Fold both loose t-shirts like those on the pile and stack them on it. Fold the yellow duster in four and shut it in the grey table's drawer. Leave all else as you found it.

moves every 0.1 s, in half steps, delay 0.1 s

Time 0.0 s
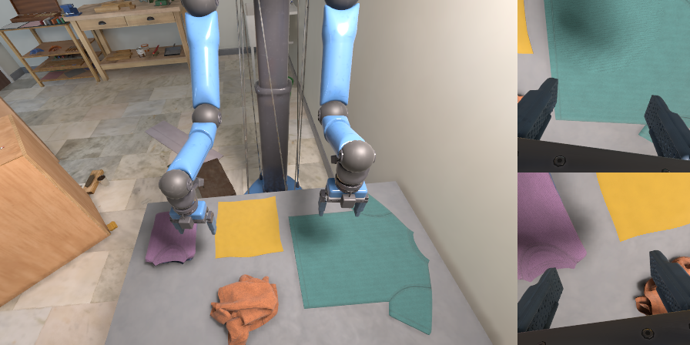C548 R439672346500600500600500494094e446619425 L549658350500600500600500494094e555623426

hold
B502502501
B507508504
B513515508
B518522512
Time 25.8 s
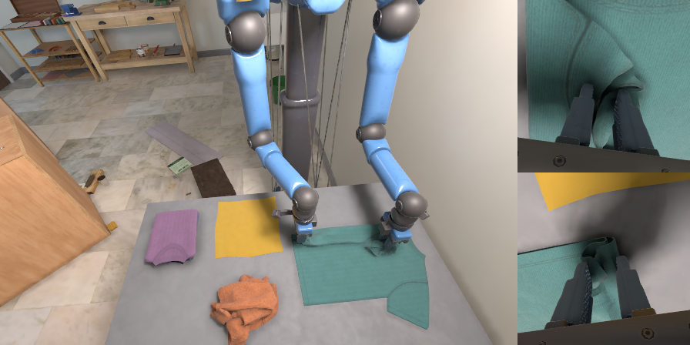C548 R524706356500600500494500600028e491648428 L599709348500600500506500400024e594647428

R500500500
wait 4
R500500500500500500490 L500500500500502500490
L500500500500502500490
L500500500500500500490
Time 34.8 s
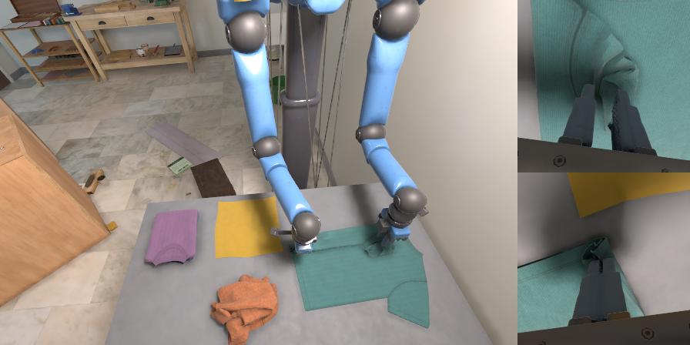C548 R522707346499597525494475597002e497642406 L593700347500600500506500400021e593647426

R498504491508500500500 L486490496
R499502496
hold
R500500500500500500500
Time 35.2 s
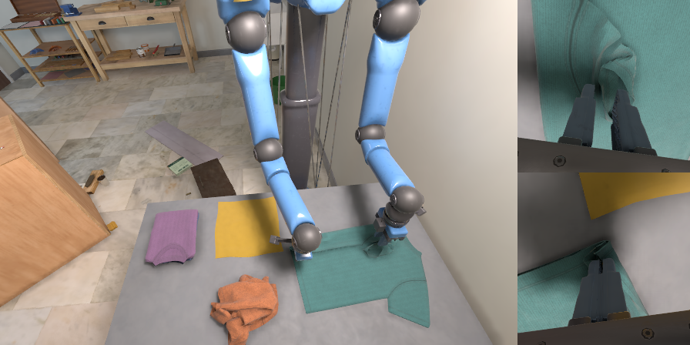C548 R521708344499595530494470595002e498640402 L591698346500600500506500400021e593647426

hold
hold
R500500506496500501500
R499498511492500500500
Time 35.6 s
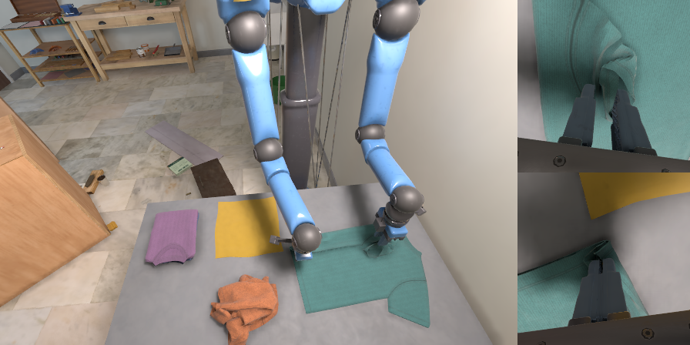C548 R521708344499595530494470595002e498641403 L591698346500600500506500400021e593647426

R499494517486500499500
R499494523482500500500
R499496525482500500500
R499498525484500501500
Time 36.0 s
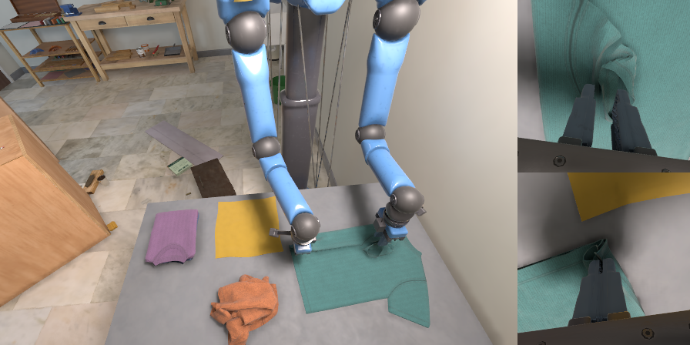C548 R521707349499598517494483598002e495645414 L591698346500600500506500400021e593647426

R499500523486500499500
R499502523486500499500
R499502525486500499500
R499502525487500498500
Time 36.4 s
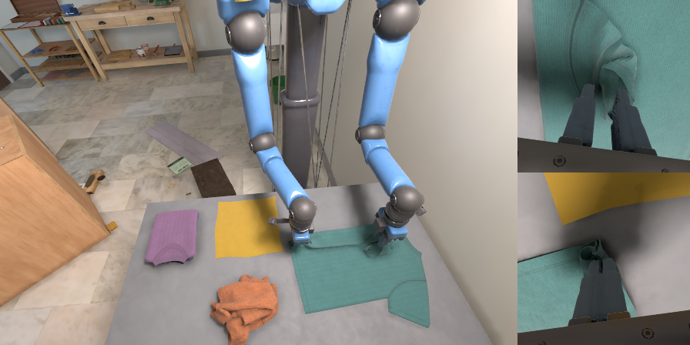C548 R521707354499600508494492600002e492648425 L591698346500600500506500400021e593647426

R497502521489500499500
R499500514492500500500
R500500508
hold
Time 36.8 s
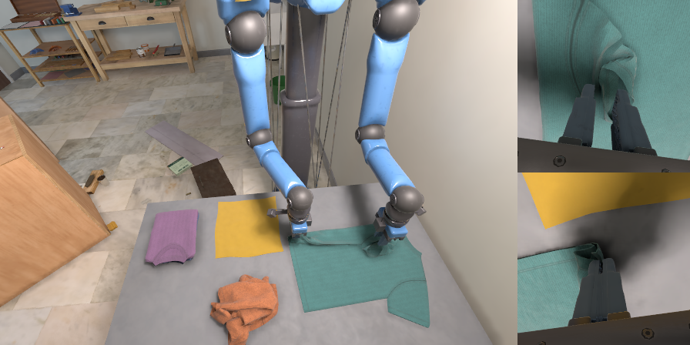C548 R520707358500600500494500600002e489649431 L591698346500600500506500400021e593647426

hold
hold
R500500500500500500522
hold
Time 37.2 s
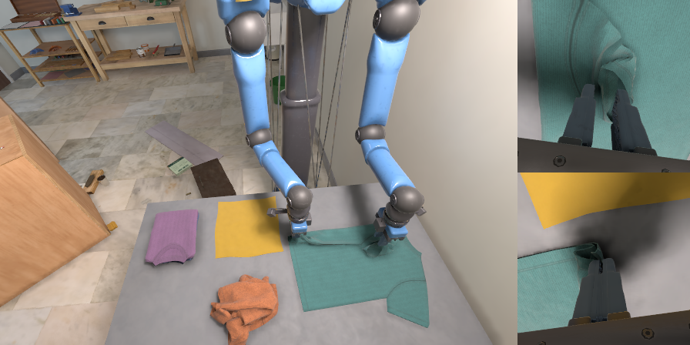C548 R520707358500600500494500600002e489649431 L591698346500600500506500400021e593647426

hold
hold
hold
hold
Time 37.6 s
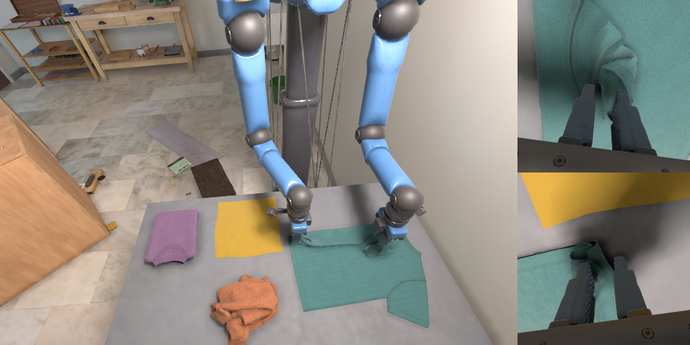C548 R520707358500600500494500600024e489649431 L591698346500600500506500400021e593647426

hold
R501490501
R503482500
R503474497
R504468496
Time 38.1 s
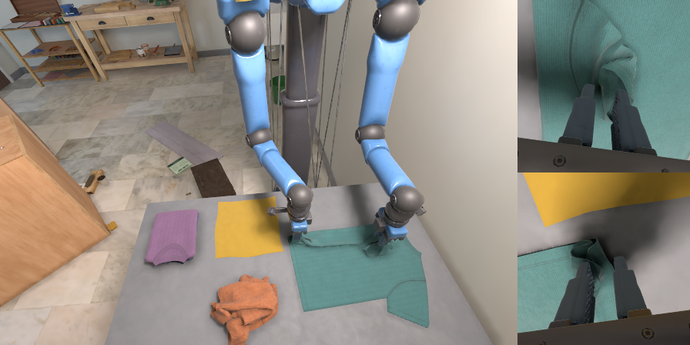C548 R521704358500600500494500600024e490649431 L591698346500600500506500400021e593647426

R513466491
R520470490
R520478490
R516486491
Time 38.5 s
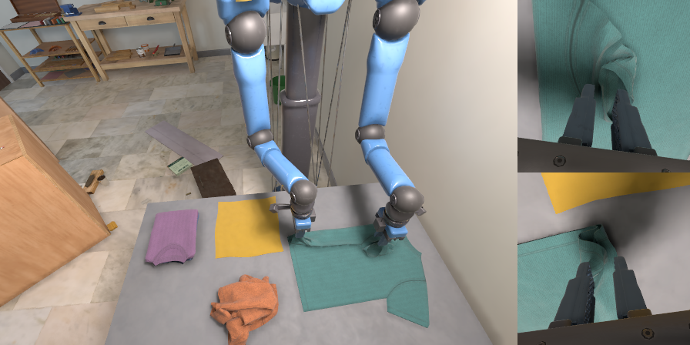C548 R524698356500600500494500600024e491648428 L591698346500600500506500400021e593647426

R509492495
hold
hold
R494502505497500500483 L504500507497500500485
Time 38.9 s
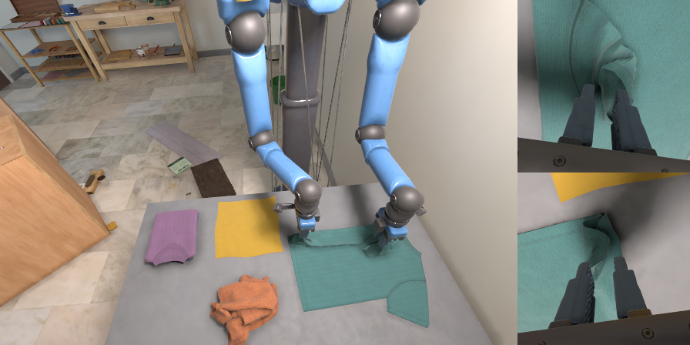C548 R525696355500600500494500600024e492648427 L591698346500600500506500400021e593647426

R487508512 L511504515
R481514517494500500500 L516510524497500500500
R478518517494500500500 L517514525494500500500
R479522513494500500500 L515518519494500500500
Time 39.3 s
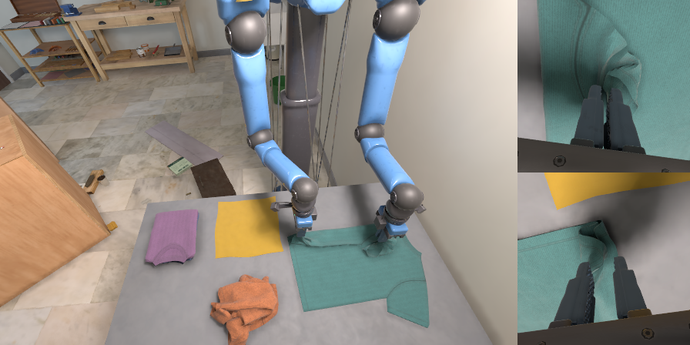C548 R522699357500600497494503600017e489649432 L594700350500600498506498400003e593648432

R485526508494500500500 L509520510494500500500
R491530502 L505526503
R496532498 L503528500
R499526499 L500524500
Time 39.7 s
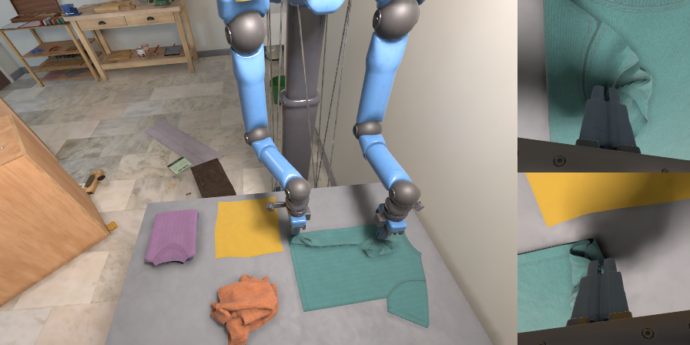C548 R519705359500600494494506600004e488649435 L595705352500600495506495400003e594649435

R500520497 L500518500
R500510500 L501510501
R500502500
hold
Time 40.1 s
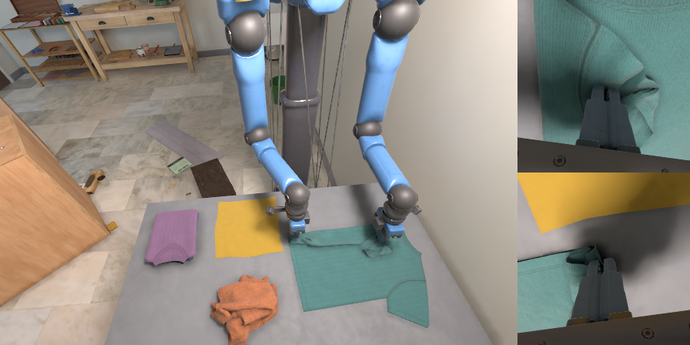C548 R519708358500600495494505600004e488649435 L596708352500600495506495400003e594649435

hold
hold
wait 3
L500502500
R500502500
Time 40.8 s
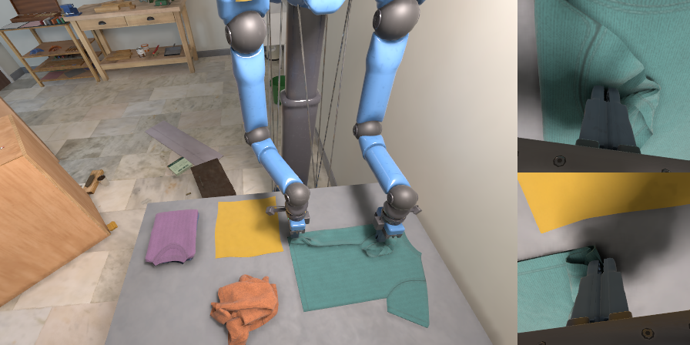C548 R519708358500600494494506600004e488649435 L596709352500600495506495400003e594649435

R500504500
R500504500 L500500500
R500504500 L500502500
R500504500500500500506 L500502500500500500508
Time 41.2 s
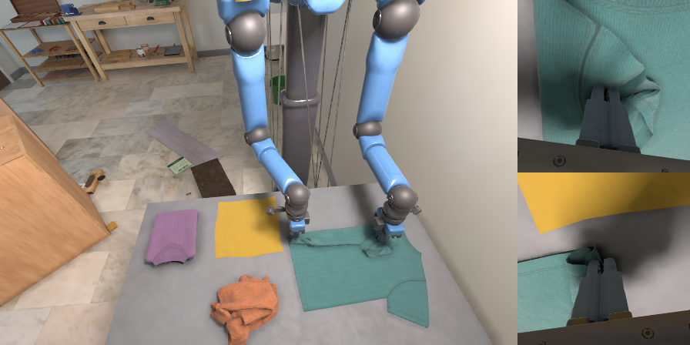C548 R519709358500600494494506600004e488649435 L596709352500600495506495400003e594649435

L500502500
hold
L500502500
hold
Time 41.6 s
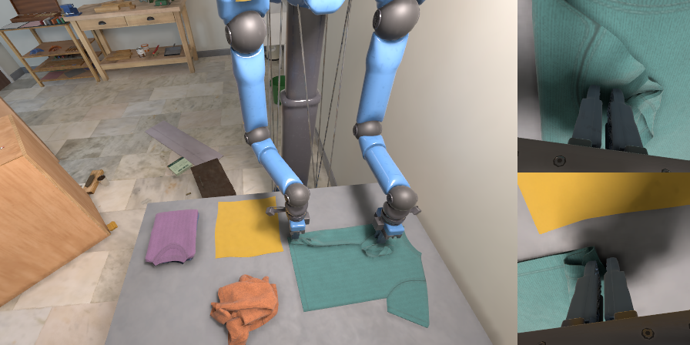C548 R519709358500600494494506600009e488649435 L596709352500600494506494400011e594649435

R500504500 L500502500
R500504500500500500506 L500502500500500500509
hold
R500502500500500500505 L500502500500500500508
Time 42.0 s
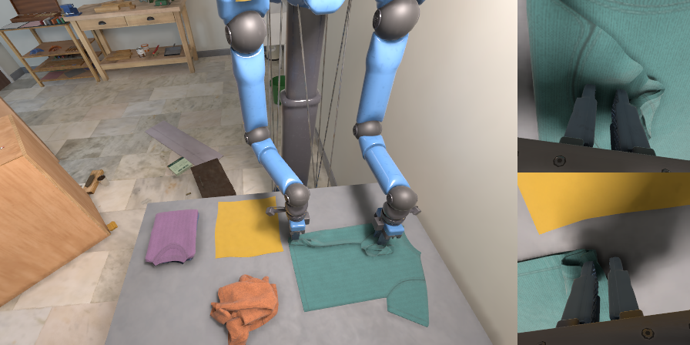C548 R519709358500600494494506600015e488649435 L596709352500600494506494400020e594649435

R500502497 L499502496
R500504494500500500506 L499504493500500500509
R499504493 L500502492
R499502493500500500506 L500502492500500500508
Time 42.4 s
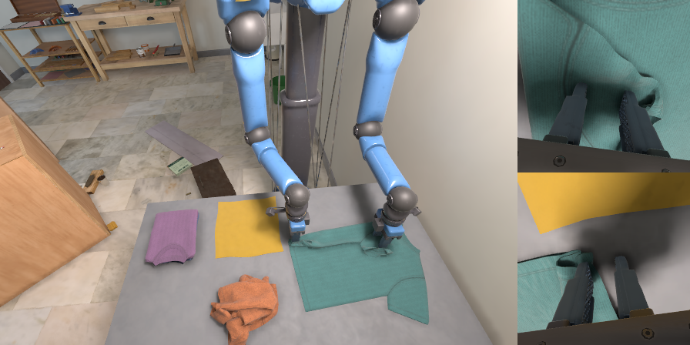C548 R519710358501600494494506600032e488649435 L596709351500600494506494400043e594648434

R500502492 L501502489
R500504492500500500506 L501502489500500500508
R500504492 L501502486
R499502493501500501505 L501502489500500500508
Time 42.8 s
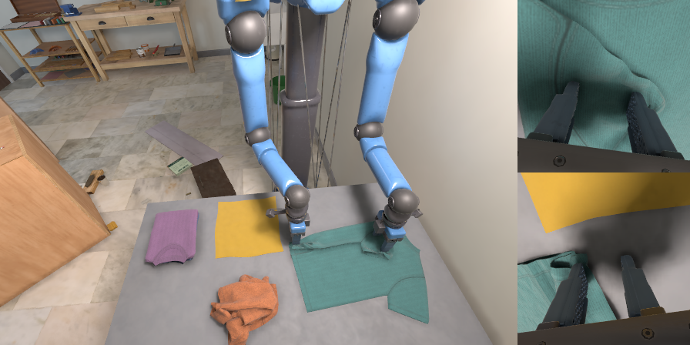C548 R520710356501600494494506600038e488649434 L596709349500600495506495400053e594648431

R499504493 L501502489
R499504493500500500506 L502504490500500500509
R499504493 L501504489
R499504493500500500506 L501502489499500499508
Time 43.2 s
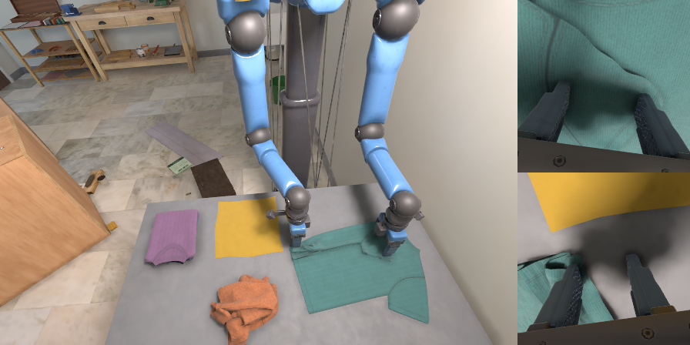C548 R519710355501600493494507600049e489649433 L596709347500600496507496400070e594648429

R500502492 L501502489
R500504492501500501506 L501504489499500501508
R499504493 L502504487
R499504493 L501504489
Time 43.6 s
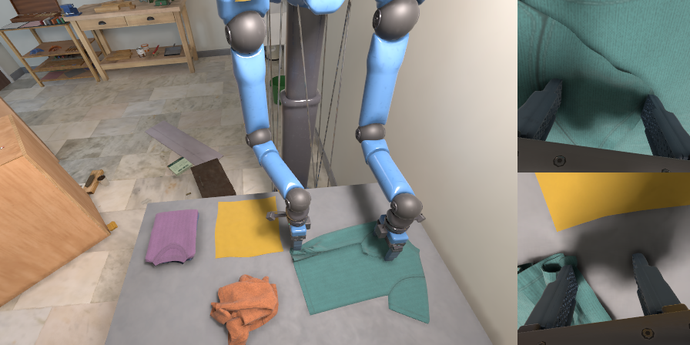C548 R520710353500600493493507600060e489649431 L596709345500600495507495400086e594647427

R499504493 L501502489
R499504493 L501504489
R499504493 L502504487
R499504493 L502504487
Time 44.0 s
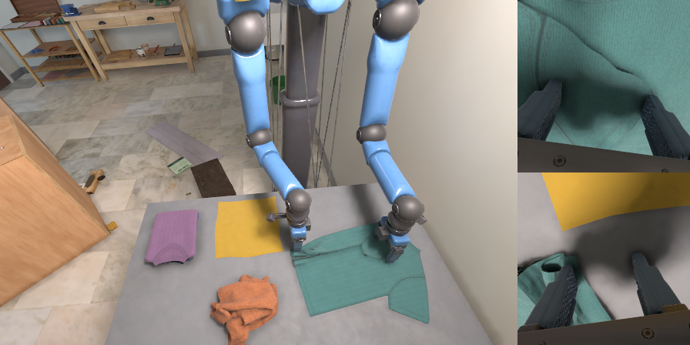C548 R520710352500600493493507600060e490649430 L596709343500600495507495400086e594647425

R500504494 L500504492
hold
hold
hold
L500494497500500500500
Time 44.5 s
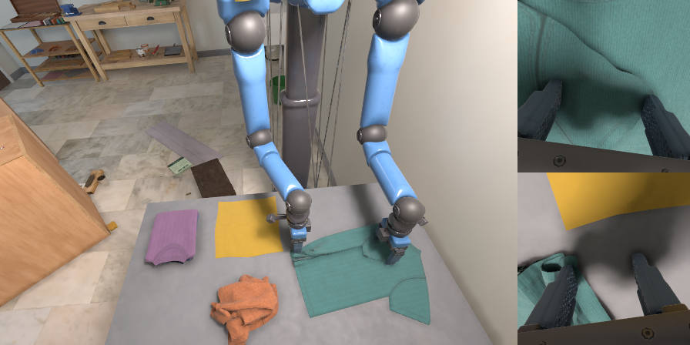C548 R520710351500600493493507600060e490649429 L596709342500600496507496400086e594646424

L499488499
L499478499501502499500
L500472500504502499500
L499472499
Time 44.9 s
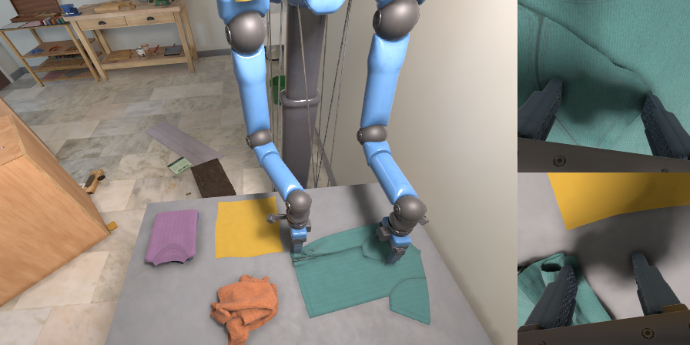C548 R520710351500600493493507600060e490649429 L596706342500600497506497400086e594646423

L500480500503500500500
L500490500
hold
hold
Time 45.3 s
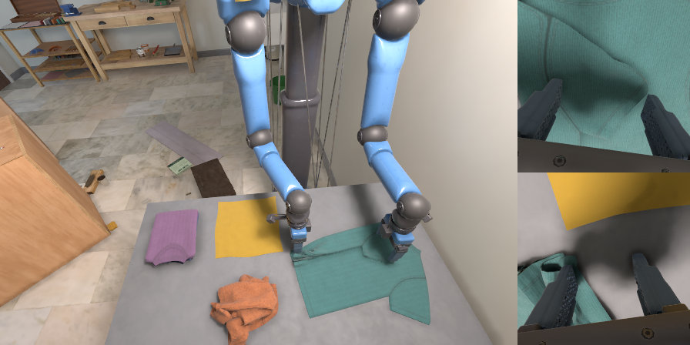C548 R520710351500600493493507600060e490649429 L596702342500600499506499400086e594646423

hold
hold
L500500497
hold
L501500499
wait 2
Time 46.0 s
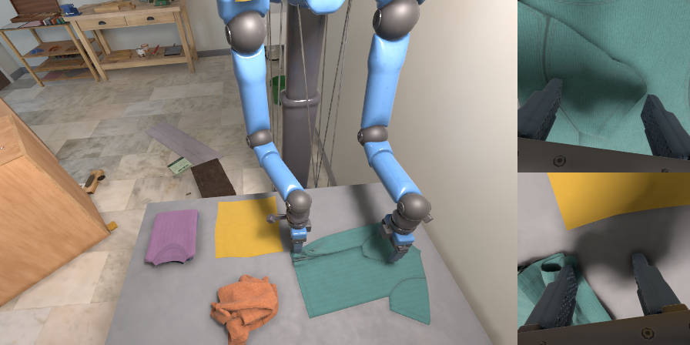C548 R520710351500600493493507600060e490649429 L596702342500600499506499400086e594646422

R499504501503500500500
R499502501514500501500
R500498500523500501500
R500502500517502501500
hold
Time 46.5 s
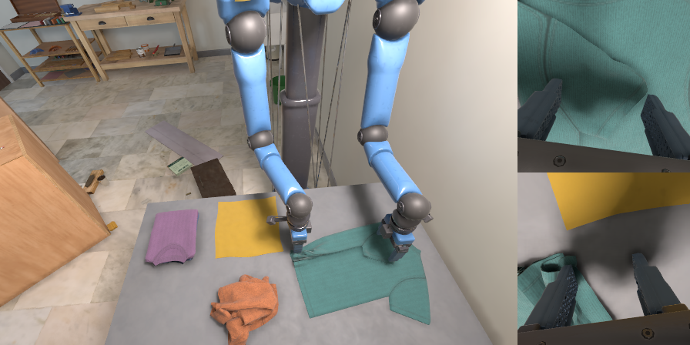C548 R520709351500600502494498600060e492648424 L596702342500600499506499400086e594646422

R500506503503500500500
R498506504
R498504510
R499504517
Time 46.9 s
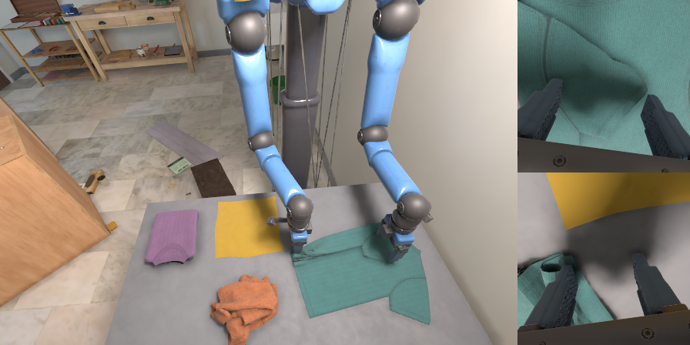C548 R520709352500600503494497600061e491648425 L596702342500600499506499400086e594646422

R500504521
R499504523
R497504524
R497504524
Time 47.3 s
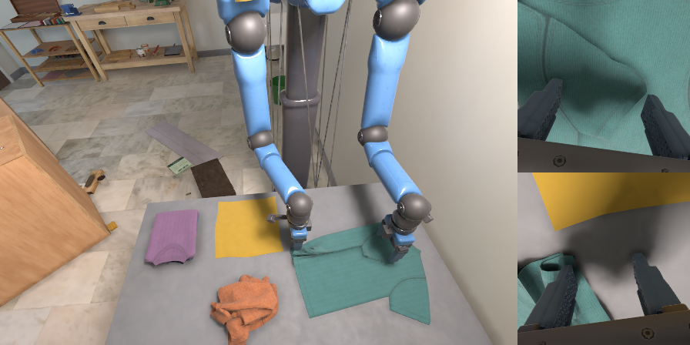C548 R520709355500600503494497600061e490649428 L596702342500600499506499400086e594646422

R499504523
R499504523
R499504523
R499504523
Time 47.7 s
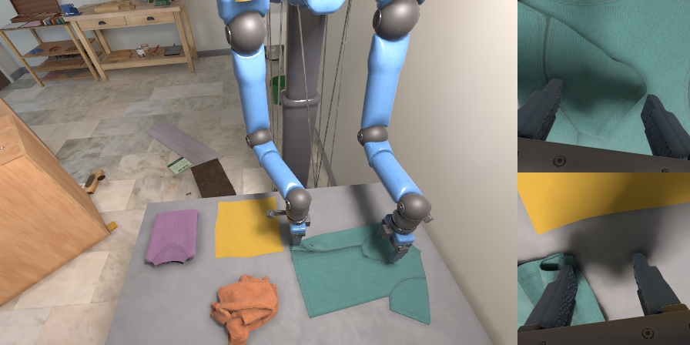C548 R519709359500600503494497600061e489649432 L596702342500600499506499400086e594646422

R499504523
R499504523
R499504523
R497504521
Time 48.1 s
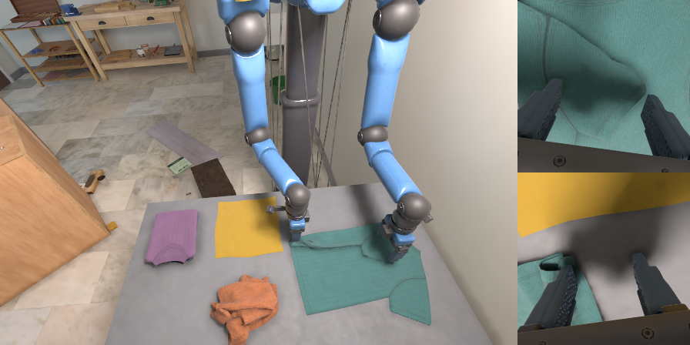C548 R519709364500600503494497600061e488649436 L596702342500600499506499400086e594646422

R497504521
R499504523
hold
hold
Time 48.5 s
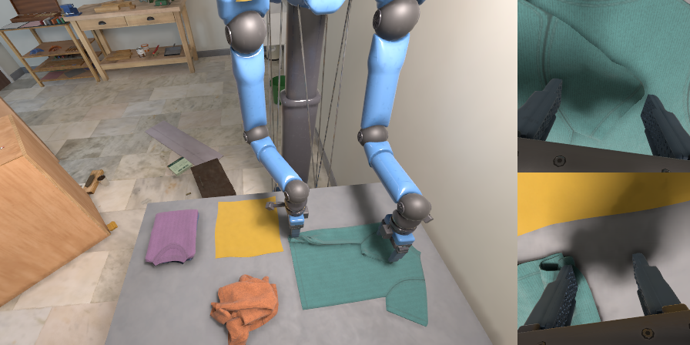C548 R519709367500600503494497600061e486649439 L596702342500600499506499400086e594646422

hold
hold
R500482497 L500496497503500500460
R499462490500500500466 L500490494503500500460
R500452476497500500500 L502486490501500501460
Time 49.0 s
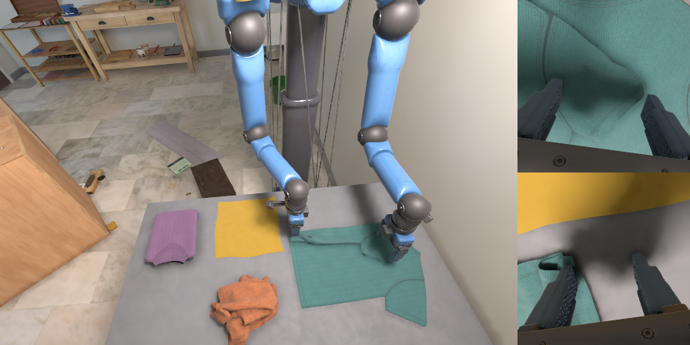C548 R519706367500600503494497600060e487649438 L596702341500600500506500400086e594646421

R502454466496500501500 L504488486501498501460
R504472456 L504494480501498499460
R503492449500498500500 L506498476501498499469
R503500444 L506500471
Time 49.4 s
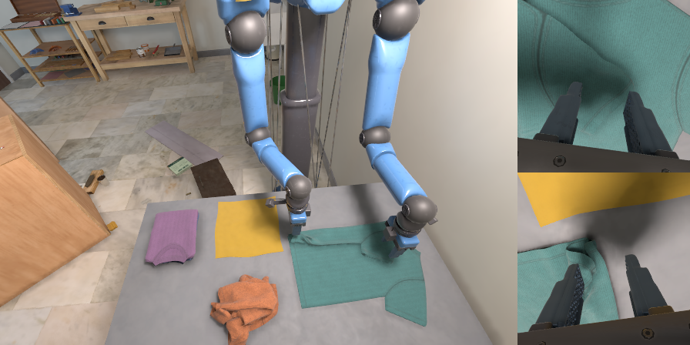C548 R520699359500600501494499600032e490649430 L597700338500600501507501400039e594644416

R503502438500498500500 L505500466
R502502431 L505502463
R501502424 L506502459499498501500
R502504418500498500500 L508502455
